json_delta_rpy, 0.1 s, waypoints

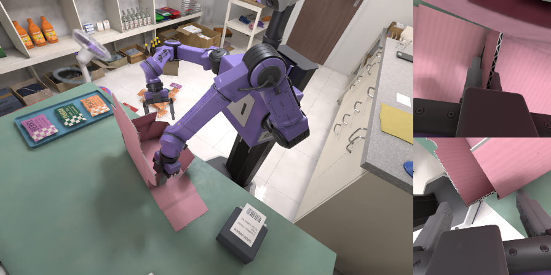R 414 -119 892, 2 50 -86, 97 -23 -11, 94. L 500 129 818, 26 8 -96, 29 -96 0, 7. Base. Camera 598 493 1502, -39 -54 -74, -88 46 14

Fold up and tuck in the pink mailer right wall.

{"right": {"position": {"x": 6.3, "y": -1.9, "z": -15.2}, "rotation": {"roll": 0.0, "pitch": -14.2, "yaw": 3.9}}, "left": {"position": {"x": -0.4, "y": 1.4, "z": -8.5}, "rotation": {"roll": -0.3, "pitch": -0.4, "yaw": 0.4}, "grip": 0.00}}
